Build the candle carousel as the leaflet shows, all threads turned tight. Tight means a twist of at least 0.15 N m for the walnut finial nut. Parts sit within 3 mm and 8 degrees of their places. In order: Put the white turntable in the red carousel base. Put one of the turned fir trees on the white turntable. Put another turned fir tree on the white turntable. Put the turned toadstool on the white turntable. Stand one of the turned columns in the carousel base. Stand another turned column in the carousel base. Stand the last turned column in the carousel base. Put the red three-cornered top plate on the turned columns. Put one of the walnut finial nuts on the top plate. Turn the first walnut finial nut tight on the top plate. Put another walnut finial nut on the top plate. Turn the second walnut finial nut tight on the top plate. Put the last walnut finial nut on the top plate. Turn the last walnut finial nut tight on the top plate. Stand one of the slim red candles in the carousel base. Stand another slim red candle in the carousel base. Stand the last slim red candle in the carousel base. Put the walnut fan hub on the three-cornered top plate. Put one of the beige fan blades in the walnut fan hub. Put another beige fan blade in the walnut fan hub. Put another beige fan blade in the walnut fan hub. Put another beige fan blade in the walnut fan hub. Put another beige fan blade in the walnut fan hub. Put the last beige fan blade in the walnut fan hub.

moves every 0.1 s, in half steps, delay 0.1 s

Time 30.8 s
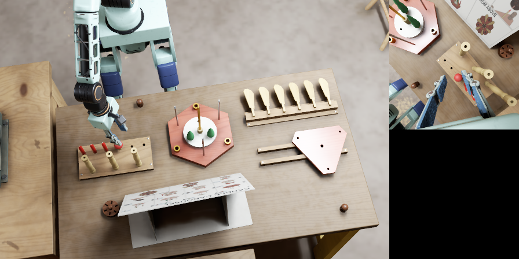C564 R413906438517598494468500405046e409783511

R490542498
R498526499499504502500
hold
R501502503
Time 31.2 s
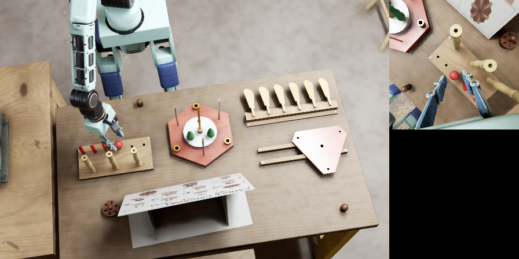C564 R411914438516598493463500407046e408785508

hold
hold
hold
R502512501
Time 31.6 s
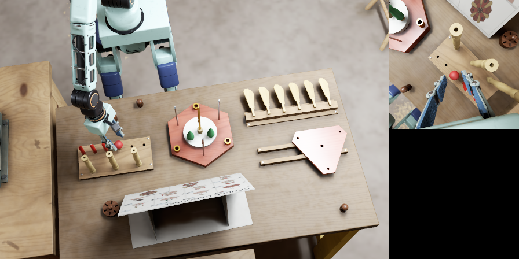C564 R411914438516598493463499407046e408785508

R502526501
R500534500
R500534500
R500528500
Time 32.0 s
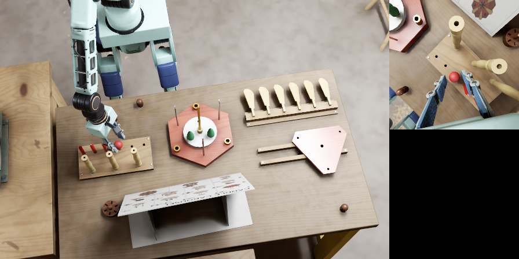C564 R411920438516599493463500407046e407788504

R500518500
R500510500
hold
R500500500
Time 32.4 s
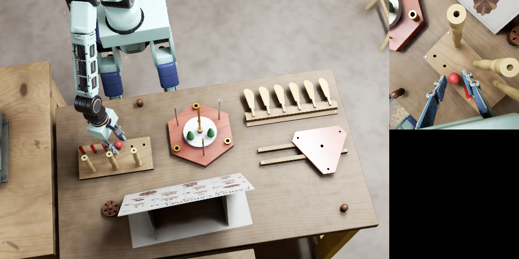C564 R411923438516599493463499407046e407789503

R500498500500500500460
R500500500500500500460
R500500500500500500460
R500500500500500500463
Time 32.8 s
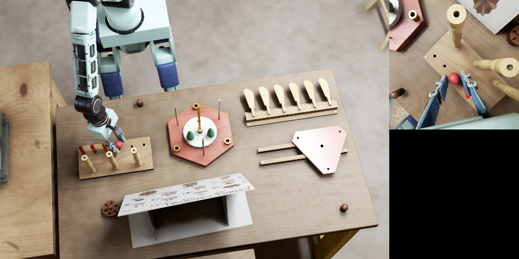C564 R411923438516599493463499407031e407789503

hold
hold
hold
hold
R500480500500502500500
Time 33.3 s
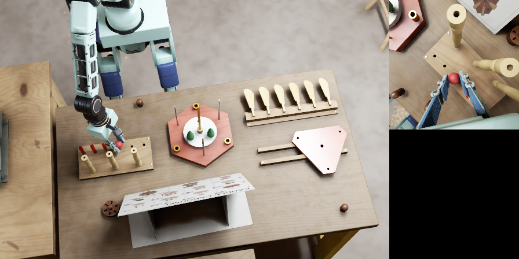C564 R411923438516598493463499407030e407789503

R504456500502506501500
R522436500502516501500
R546426500502526501500
R574434501502530501500
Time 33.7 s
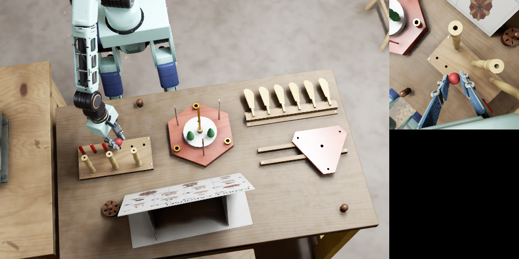C564 R414912438515599492455500411030e412783510

R595448501501528503500e560480537
R608460502502528501500
R611466506502528501500
R612466513502528501500
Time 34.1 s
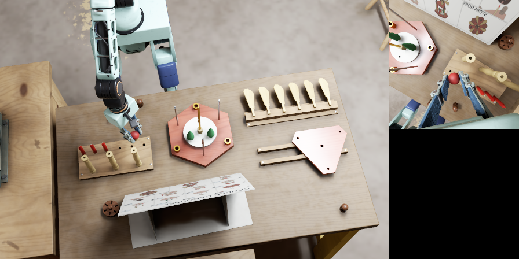C564 R435901439512599490437500423030e424779518

R610468523500528500500
R605468534500530500500
R600468545500530500500
R596468554500530500500
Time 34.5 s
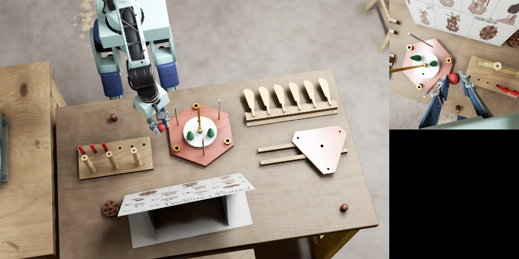C564 R456895444509599488423499436030e430777524

R594472560501530498500
R591494563499534497500
R582522559498538499500
R558558542498538499500
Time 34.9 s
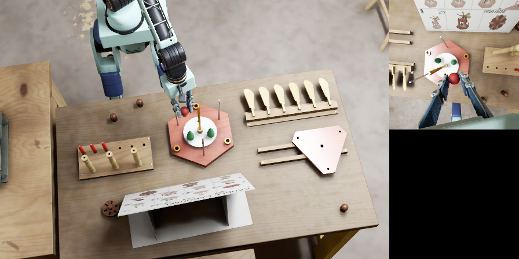C564 R479891458506599485409499459030e438775534

R530582521499532497500
R510584507499526497500
R502572501499520497500
R500554500499512497500
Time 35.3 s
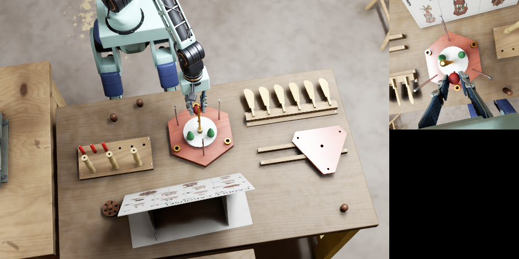C564 R485905462503598483402499479030e445779530

R500536500500506500500
R500516500500502500500
hold
hold
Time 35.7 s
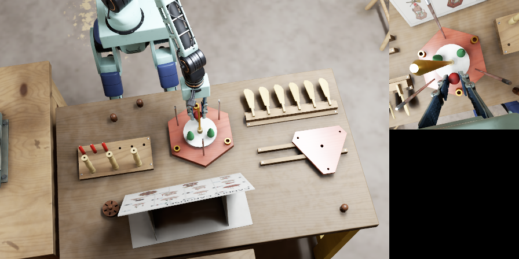C564 R485914462502598482401500485030e449782527

hold
hold
R500502500
R500506500498500499500
R500508500
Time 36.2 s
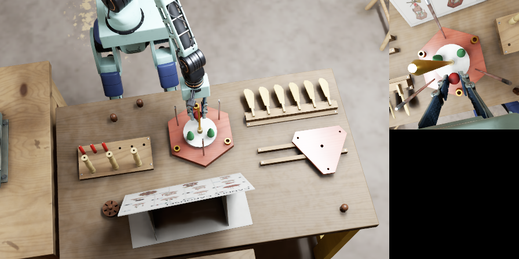C564 R485914462503598482401500484030e449782527

R500510500
R500510500
R500510500
R500508500
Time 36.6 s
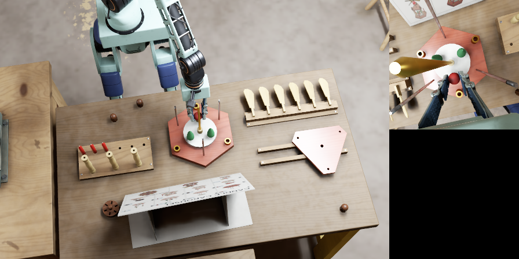C564 R485916462503598482401500484030e450782526

R500510500
hold
R500502500
hold
